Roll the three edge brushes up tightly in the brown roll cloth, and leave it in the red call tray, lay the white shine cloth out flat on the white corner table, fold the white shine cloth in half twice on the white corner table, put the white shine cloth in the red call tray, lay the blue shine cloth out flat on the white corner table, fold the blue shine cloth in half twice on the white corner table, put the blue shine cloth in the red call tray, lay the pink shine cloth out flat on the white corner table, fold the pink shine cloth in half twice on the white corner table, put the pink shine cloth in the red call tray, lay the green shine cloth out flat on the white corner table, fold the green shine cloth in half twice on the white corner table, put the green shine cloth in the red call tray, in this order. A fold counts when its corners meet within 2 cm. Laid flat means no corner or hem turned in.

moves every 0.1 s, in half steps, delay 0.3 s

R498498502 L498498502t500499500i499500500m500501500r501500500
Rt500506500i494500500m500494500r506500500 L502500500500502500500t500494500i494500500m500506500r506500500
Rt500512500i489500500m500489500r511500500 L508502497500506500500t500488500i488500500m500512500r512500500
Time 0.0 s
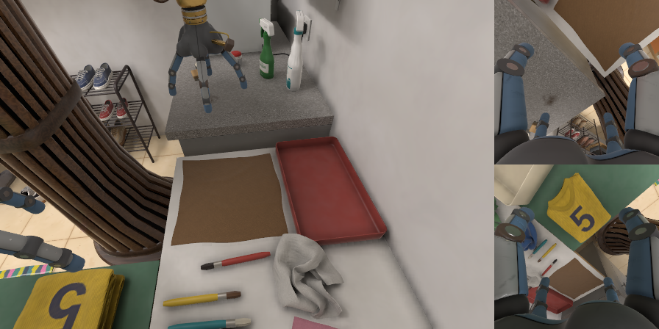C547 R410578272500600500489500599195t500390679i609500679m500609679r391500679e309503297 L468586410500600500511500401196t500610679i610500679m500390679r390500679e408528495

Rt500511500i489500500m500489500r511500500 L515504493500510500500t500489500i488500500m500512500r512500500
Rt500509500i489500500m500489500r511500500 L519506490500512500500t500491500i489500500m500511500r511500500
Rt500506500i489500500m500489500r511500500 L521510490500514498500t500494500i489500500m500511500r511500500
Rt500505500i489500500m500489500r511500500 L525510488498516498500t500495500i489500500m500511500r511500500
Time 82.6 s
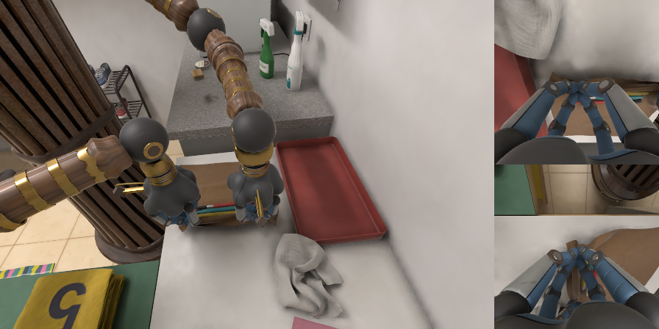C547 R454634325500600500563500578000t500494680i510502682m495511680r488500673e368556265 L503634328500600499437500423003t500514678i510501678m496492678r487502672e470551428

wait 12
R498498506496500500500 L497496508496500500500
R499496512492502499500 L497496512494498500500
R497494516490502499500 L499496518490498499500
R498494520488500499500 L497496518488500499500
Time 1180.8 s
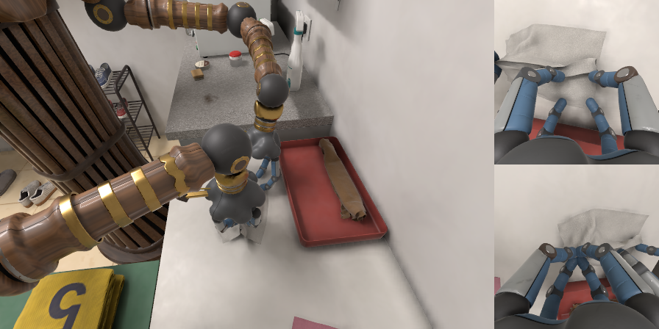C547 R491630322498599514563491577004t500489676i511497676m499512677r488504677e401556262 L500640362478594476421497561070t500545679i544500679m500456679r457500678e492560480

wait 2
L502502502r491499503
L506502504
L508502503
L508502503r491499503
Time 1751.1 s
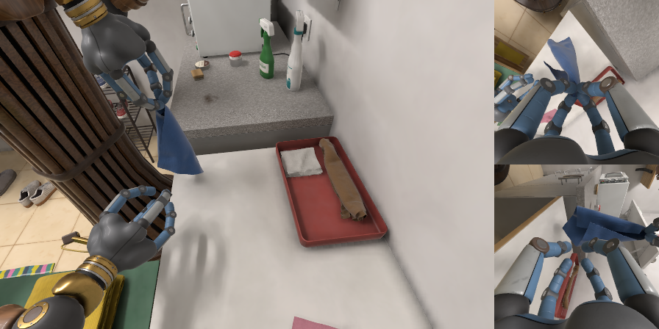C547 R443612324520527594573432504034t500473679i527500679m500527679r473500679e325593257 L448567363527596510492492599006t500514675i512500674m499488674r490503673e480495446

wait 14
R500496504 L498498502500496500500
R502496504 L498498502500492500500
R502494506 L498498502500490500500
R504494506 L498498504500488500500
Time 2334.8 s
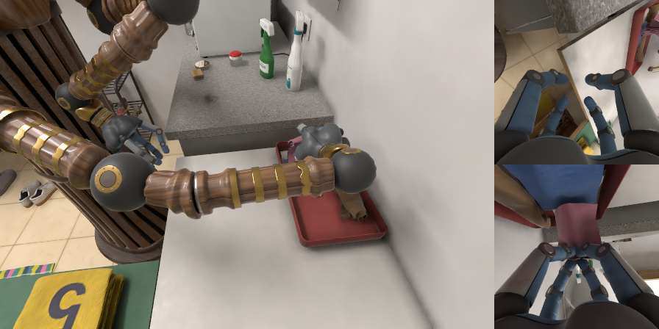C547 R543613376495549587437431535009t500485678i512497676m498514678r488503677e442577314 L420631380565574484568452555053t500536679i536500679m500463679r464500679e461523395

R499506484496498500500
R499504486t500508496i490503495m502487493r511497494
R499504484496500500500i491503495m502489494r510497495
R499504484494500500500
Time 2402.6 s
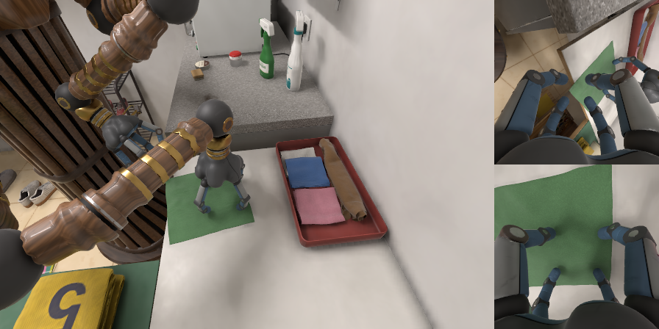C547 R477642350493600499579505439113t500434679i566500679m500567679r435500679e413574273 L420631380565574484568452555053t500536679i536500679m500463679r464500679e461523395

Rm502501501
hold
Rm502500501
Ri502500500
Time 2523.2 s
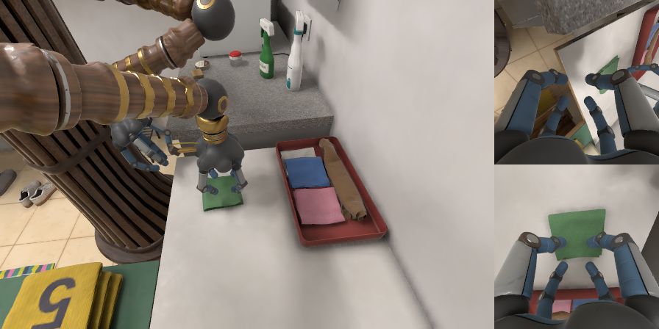C547 R478631353499600502564499577062t500459679i541500679m500541679r460500678e425507281 L424631379561578483570458558054t500537679i537500679m500464679r463500679e474538408

L492500503e487492483
hold
hold
hold
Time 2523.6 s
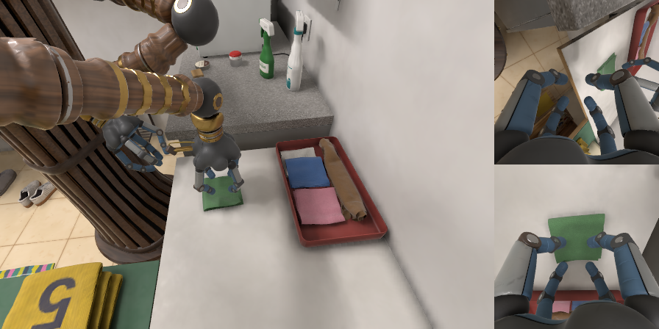C547 R477632354500600500563500578062t500459679i541500679m500541679r460500678e425506282 L420631379565574484568453556054t500537679i537500679m500464679r463500679e468537400

L498498502
hold
R498498504
hold
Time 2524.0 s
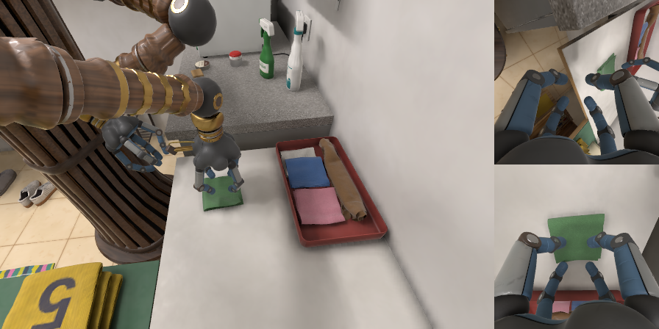C547 R477632354500600500563500578062t500459679i541500679m500541679r460500678e425506282 L420631379565574484568453556054t500537679i537500679m500464679r463500679e468537400

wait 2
Re500510498
Re493534487
Re488556479
Re484560475
Re484562479
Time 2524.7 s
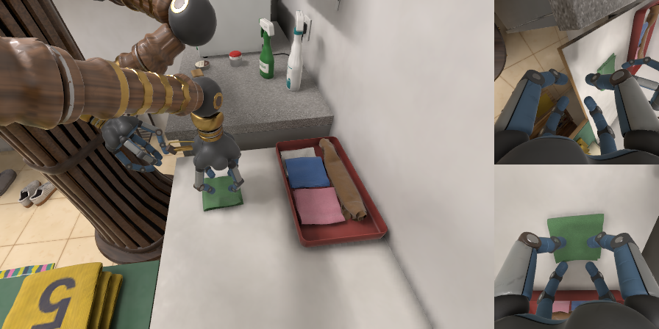C547 R477631355500600500563500578062t500459679i541500679m500541679r460500678e424509281 L420631379565574484568453556054t500537679i537500679m500464679r463500679e468537400

Re485566483 Le504498504
Re485568487
Re483566487
Re483568491
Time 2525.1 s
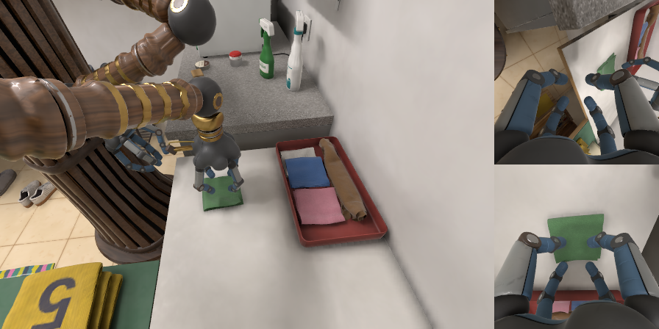C547 R477632354500600500563500578062t500459679i541500679m500541679r460500678e421522276 L420631379565574484568453556054t500537679i537500679m500464679r463500679e468537400

Re484570495
R500498502498500498500e484564497
Re486562501
R498500504e484566503
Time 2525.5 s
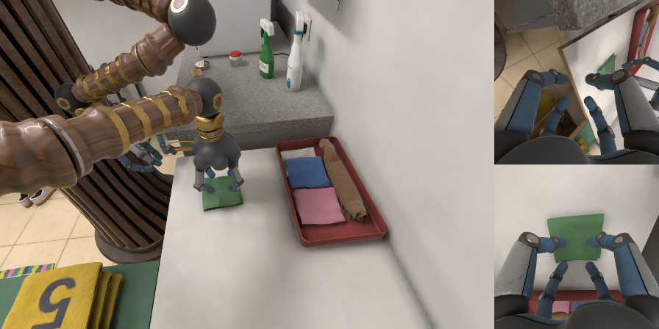C547 R477631354500600501563500578062t500459679i541500679m500541679r460500678e416537273 L420631379565574484568453556054t500537679i537500679m500464679r463500679e468536400

Re486552503
hold
hold
hold
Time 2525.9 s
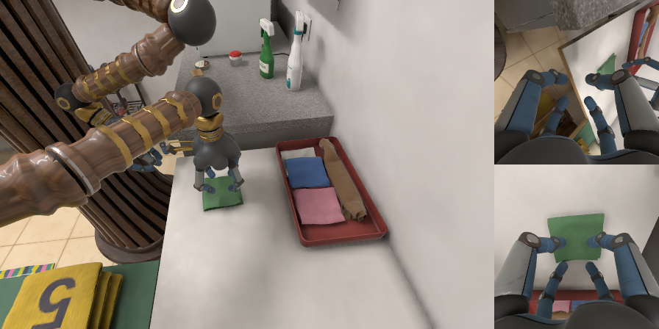C547 R477632354500600500563500578062t500459679i541500679m500541679r460500678e413550273 L420631379565574484568453556054t500537679i537500679m500464679r463500679e468536400

R498500502500498500500t500494500i506500500m500506500r494500500
R498502502500496500500t500488500i512500500m500512500r488500500
R498504502500494500500t500484500i516500500m500516500r484500500
R498506504500492500500
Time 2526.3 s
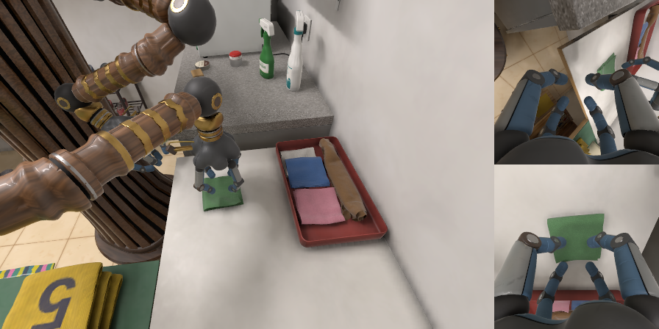C547 R477632355501600500563500578062t500459679i541500679m500541679r459500678e413550273 L420631379565574484568453556054t500537679i537500679m500464679r463500679e468536400

R498506504498492500500
R498506504498494500500
R498506504500494500500
R498508502
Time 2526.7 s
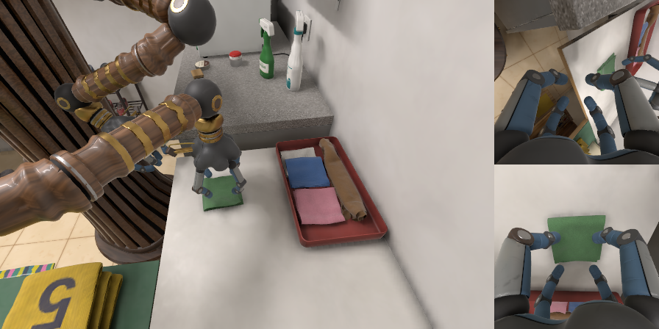C547 R477633355500600500559500581094t500443679i556500679m500556679r444500679e413550274 L420631379565574484568453556054t500537679i537500679m500464679r463500679e468536400

R500508502500498500500
R500508502
R498508502
R498510502
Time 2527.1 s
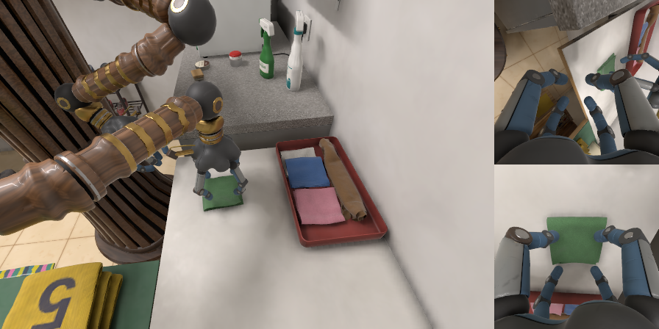C547 R477635355500600500556500583096t500442679i558500679m500558679r443500679e413551274 L420631379565574484568453556054t500537679i537500679m500464679r463500679e468536400

R498510502
R498508502
R498508502
R498508502
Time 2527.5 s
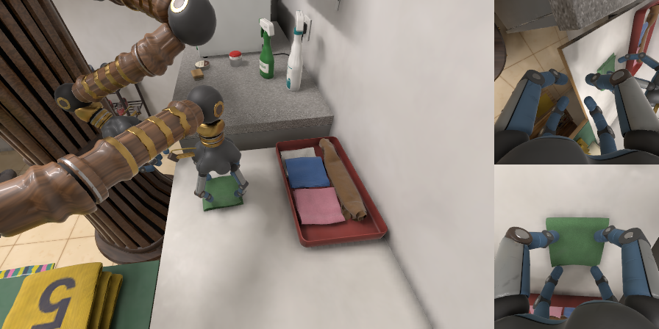C547 R477637355500600500556500583096t500442679i558500679m500558679r443500679e413552274 L420631379565574484568453556054t500537679i537500679m500464679r463500679e468536400

R500508502
R502508500
R500506500
R500506500
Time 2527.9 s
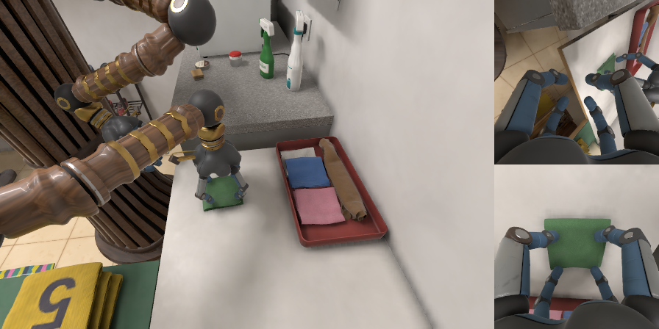C547 R477639355500600500556500583096t500442679i558500679m500558679r443500679e413554275 L420631379565574484568453556054t500537679i537500679m500464679r463500679e468536400

R500506502
R500504502
R500502502
R498502502
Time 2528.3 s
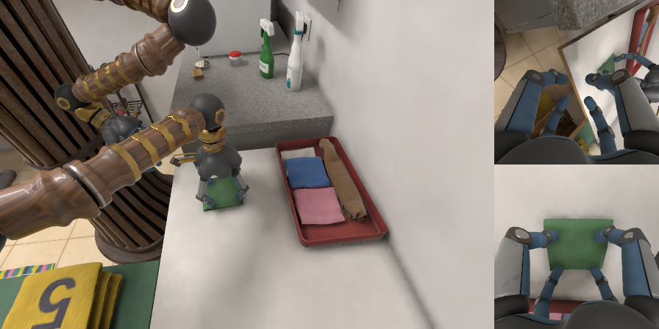C547 R477641354500600500556500583096t500442679i558500679m500558679r443500679e413555275 L420631379565574484568453556054t500537679i537500679m500464679r463500679e468536400

R498504502
Rr499501501
Rm499501501
hold
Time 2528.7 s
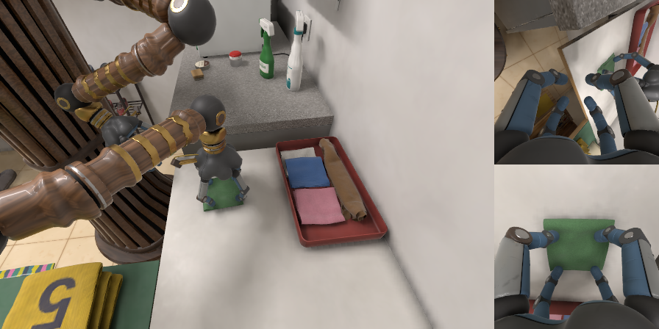C547 R477642354500600500556500583096t500442679i558500679m501557678r443500678e412555275 L420631379565574484568453556054t500537679i537500679m500464679r463500679e468536400

hold
R496502498
R491504493500502500500r498501500
R487504487m499500500
R485502483498502502500e489496489
R482502481498504502500r499499501e489494489
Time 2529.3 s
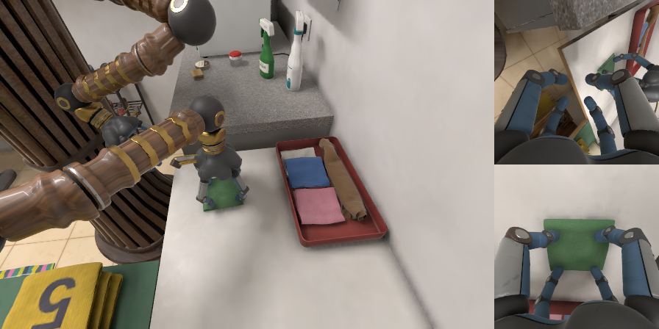C547 R477642354501600500556499583097t500442679i558500679m500558679r443501679e411555274 L420631379565574484568453556054t500537679i537500679m500464679r463500679e468536400

R482502479
R480502478498504500500r500498501
R480502476r500498500
R478502476498504502500m500499500
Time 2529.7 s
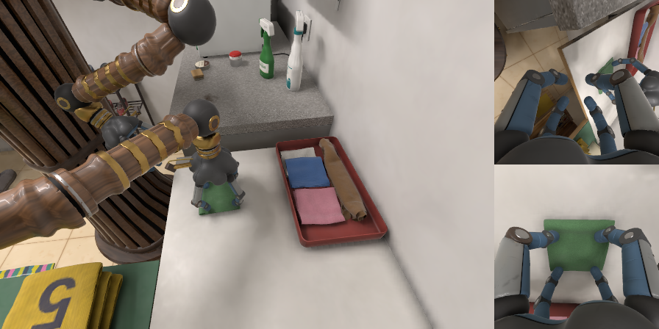C547 R474642349501600500558499582097t500442679i558500679m499559679r442501679e407554271 L420631379565574484568453556054t500537679i537500679m500464679r463500679e468536400

R478504474
R478502476500504502500
R478502476r499499500
R476502476498502500500
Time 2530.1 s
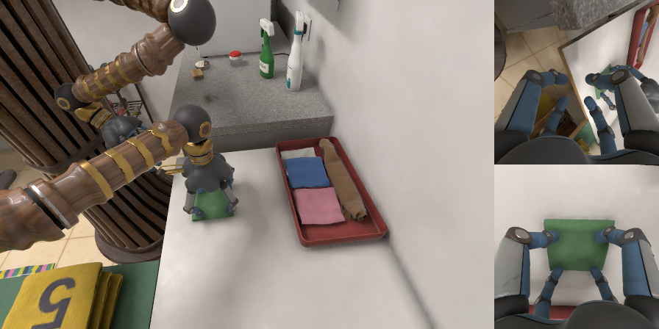C547 R469642344501600500560500580096t500442679i557500679m499558679r442500679e402554267 L420631379565574484568453556054t500537679i537500679m500464679r463500679e468536400

R476502478498504500500i501499501m501498500e479494486
R478502482m501498499
R478502482498502502500
R479502484498502502500
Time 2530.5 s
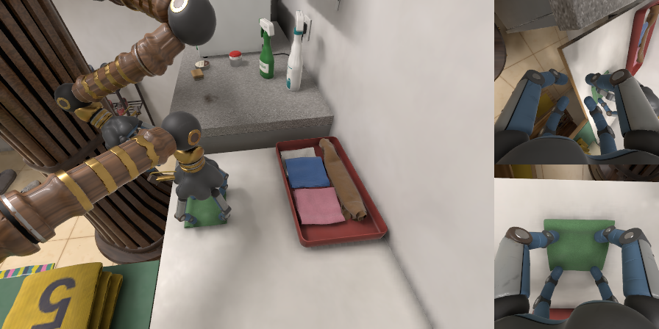C547 R465642338501600500562499579096t500442679i557500679m500558679r442500679e396554262 L420631379565574484568453556054t500537679i537500679m500464679r463500679e468536400

R479502486
R479502488
R479502488500502500500i501498500m500501501
R479502488
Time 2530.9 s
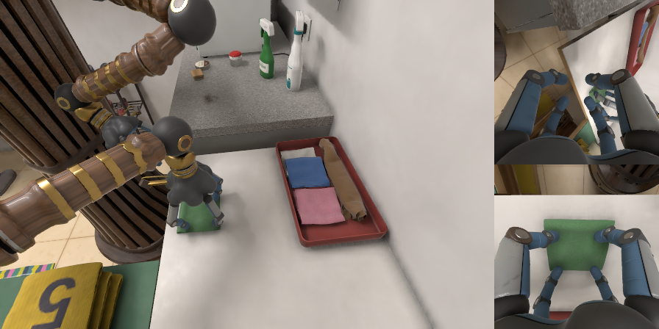C547 R461642335500600500563500578095t500442679i557500679m500557678r442500679e391553260 L420631379565574484568453556054t500537679i537500679m500464679r463500679e468536400

R477502488
R477502488498502502500
R479502492r500499500
R481502493
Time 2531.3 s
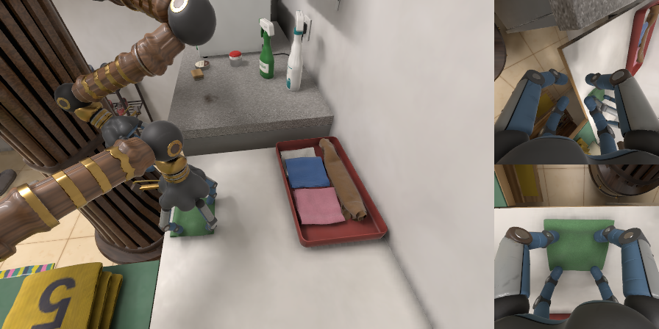C547 R457642331501600500564499577096t500442679i557499679m500558679r442500679e386553257 L420631379565574484568453556054t500537679i537500679m500464679r463500679e468536400

R482502495i502500500r501500500
R482502497
R484502497
R484502497
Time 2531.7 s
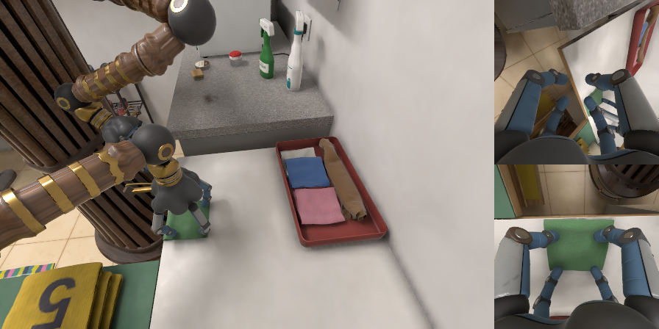C547 R453642330500600500564500576096t500442679i557499679m500558679r442500679e382553256 L420631379565574484568453556054t500537679i537500679m500464679r463500679e468536400

R484502499
R486502499
R488502499
R490502501
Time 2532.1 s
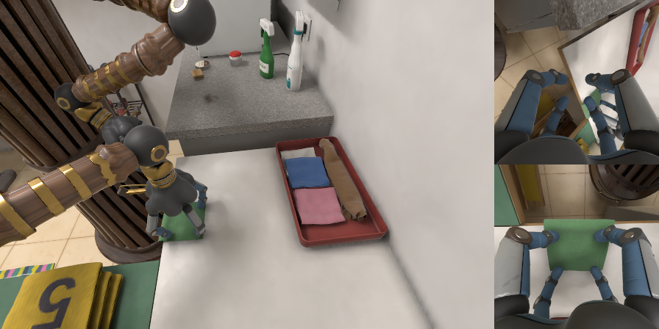C547 R450642329500600500564500576096t500442679i558500679m500558679r442500679e379553255 L420631379565574484568453556054t500537679i537500679m500464679r463500679e468536400

R490502501i501500501
hold
hold
hold
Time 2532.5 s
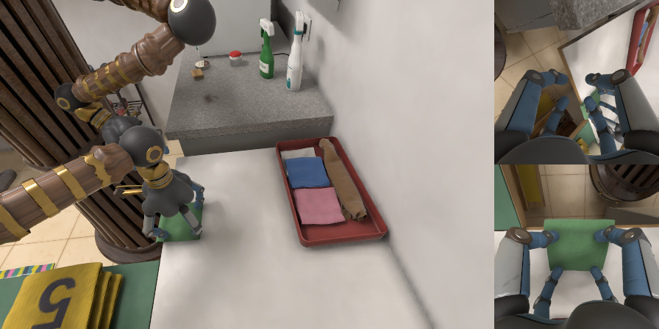C547 R448642328500600500564500576096t500442679i558500679m500558679r442500679e378553254 L420631379565574484568453556054t500537679i537500679m500464679r463500679e468536400

R496496502i501500500r500500501e504492500
R496490502e504488498
R498484502
R500482502t500503500i496500500m500497500r504500500
R498484502500500498500t500505500i490500500m500495500r506500500
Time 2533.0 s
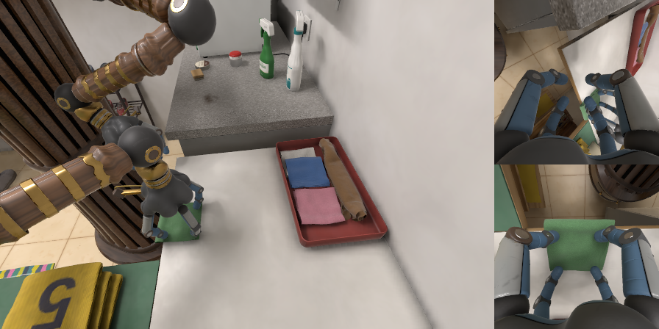C547 R448641328500600500564500576096t500442679i558500679m500558679r442500679e378551254 L420631379565574484568453556054t500537679i537500679m500464679r463500679e468536400

R496488502500500496500t500505500i494500500m500495500r507500500
R496488500500500494500t500505500i494500500m500495500r507500500
R496488498502500494500t500505500i496500500m500495500
R494490498501500492500t500504499i493500499m500494499r507500498
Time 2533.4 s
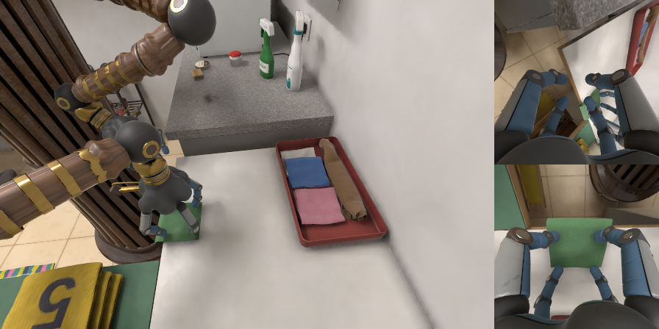C547 R448638328501600500564500576089t500446679i553500679m500555679r446500680e377550253 L420631379565574484568453556054t500537679i537500679m500464679r463500679e468536400

R492492499501498488500t500512496i482500494m500483495r518500494
R490492499501498488500t500502499i497500499m500497499r503500499
R488492497501500488500t500499501i504500501m500502501r495500501
R488494497501500486500
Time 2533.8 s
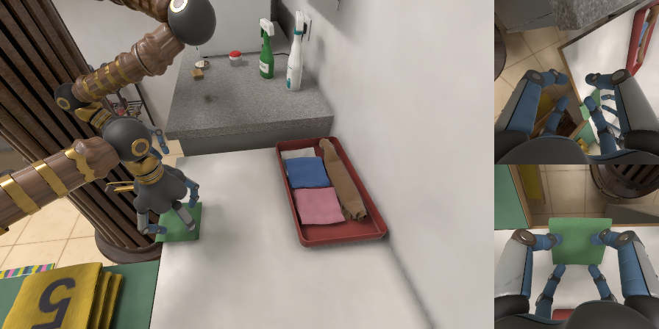C547 R447636328507600500564495577077t500452678i547500679m500548678r454500679e372550252 L420631379565574484568453556054t500537679i537500679m500464679r463500679e468536400

R488496497501500486500
R488496497501500488500
R490496499501500488500t500501500i499500500m500499500r501500500
R488498499501500488500t500503499i495500499m500496499r504500499
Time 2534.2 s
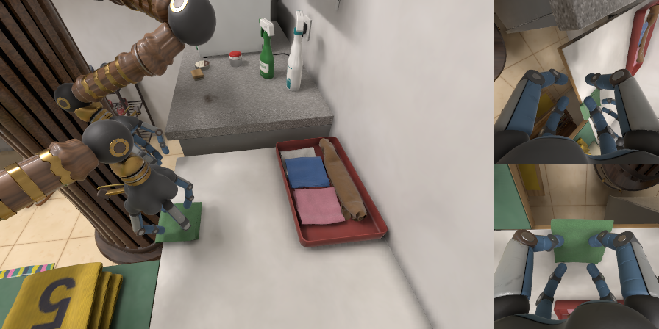C547 R445635326517599501563488577074t500453679i546500678m500546678r453500678e363551250 L420631379565574484568453556054t500537679i537500679m500464679r463500679e468536400

R484500499501498490500t500501500i499500500m500499500r501500500
R484502497501498490500t500503499i496500499m500496499r504500499
R482502497501500490500t500506499i492500498m500491498r508500498
R480502500501500490500t500500501i499500500m500499500r501500500
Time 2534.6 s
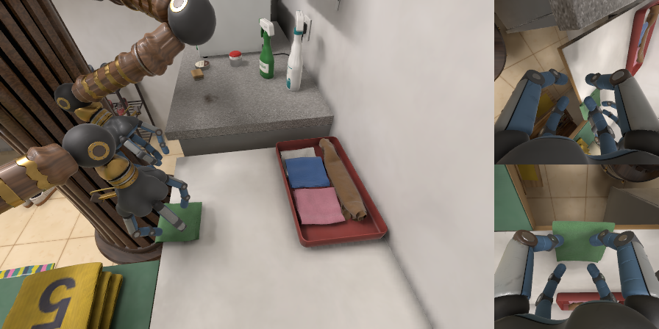C547 R443635326526597503561482577071t500454678i545500678m500545678r455500678e354553249 L420631379565574484568453556054t500537679i537500679m500464679r463500679e468536400

R478504500501500488500i504500501m500504501r497500501
R478504498501500488500t500496501r495500502
R476504498501500490500
R480504500499500490500
